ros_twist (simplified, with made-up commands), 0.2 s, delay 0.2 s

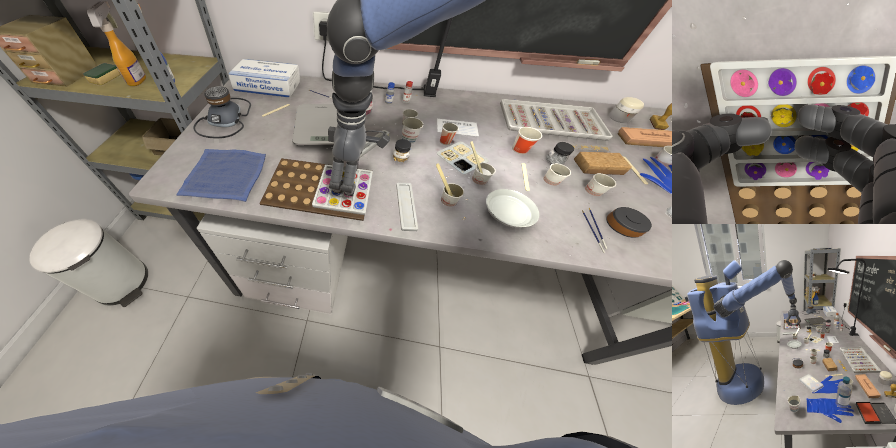R 642 82 20, 1 0 -100, -100 10 -1, 21, tips 0 -23 159, 15 21 160, -15 21 160. Base. Head 11 53. Camera 129 12 527, 59 12 -80, 19 -98 0

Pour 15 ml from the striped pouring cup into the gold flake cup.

twist: {linear: {x: -0.002, y: -0.001, z: 0.055}, angular: {x: 0.00, y: 0.00, z: 0.00}}
gripper: {position: 0.021}
thumb: {thumb_x: 0.000, thumb_y: 0.000, thumb_z: 0.000}
index: {index_x: 0.000, index_y: 0.000, index_z: 0.000}
middle: {middle_x: 0.000, middle_y: 0.000, middle_z: 0.000}
cmd_vel: {linear: {x: 0.000, y: 0.000}, angular: {z: 0.00}}
head: {pan: 0.00, tilt: 0.00}
